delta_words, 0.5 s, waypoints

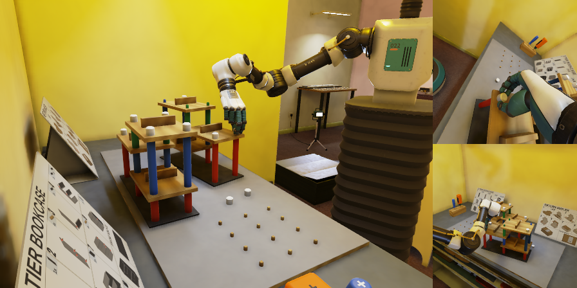R 74 253 1006, -1 100 0, 32 0 -95, 19, tips 15 30 124, 24 64 125, 5 64 125, -9 40 59, -22 39 53. Base. Camera 450, 0 30 96, 100 -1 0

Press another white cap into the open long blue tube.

R left 1 up 17 tipaway 0 open 11t500493500i499505500m501505500r499500506l500500505 B500500500
